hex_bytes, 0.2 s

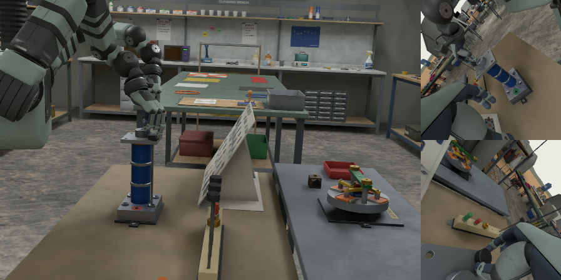R -138 267 1282, 0 100 0, 76 0 -65, 11, tips 13 23 104, 13 55 105, 6 38 53, -8 36 47. L -181 251 1541, 0 100 0, -21 0 98, 52, tips 12 -7 105, 20 -71 105, 5 -71 105, -9 -34 55. Base. Camera 502, 1 21 98, 100 -4 0

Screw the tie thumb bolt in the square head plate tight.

80B7FC8007FE801680FFF7EA7368437E18C08498008008008008008008008008008008008005AD800800800800800800800800800800800800800800800
